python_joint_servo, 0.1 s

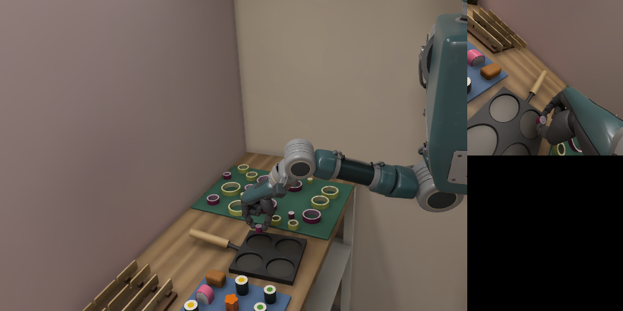R joints -4 16 -14 118 2 -74 20, 455 -136 63, 1 -1 -100, 100 1 1, 6, tips 15 31 124, 16 60 125, 6 44 71, -10 41 62, -21 40 56. Torso joints 797. Base. Camera 149 622 660, 38 -82 -43, -92 -38 -9
arm.servo_j([-0.066, 0.279, -0.253, 2.062, 0.028, -1.296, 0.351])
arm.gripper.move(0.006)
arm.move_thumb(0.015, 0.031, 0.124)
arm.move_index(0.016, 0.060, 0.125)
arm.move_middle(0.006, 0.044, 0.071)
arm.move_ring(-0.010, 0.041, 0.062)
arm.move_little(-0.021, 0.040, 0.056)
torso.move(0.797)
base.move(0.000, 0.000, 0.000)

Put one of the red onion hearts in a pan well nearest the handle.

arm.servo_j([-0.084, 0.270, -0.262, 2.000, 0.009, -1.221, 0.357])
arm.gripper.move(0.002)
arm.move_thumb(0.015, 0.033, 0.123)
arm.move_index(0.016, 0.058, 0.125)
arm.move_ring(-0.010, 0.040, 0.063)
arm.move_little(-0.021, 0.040, 0.057)
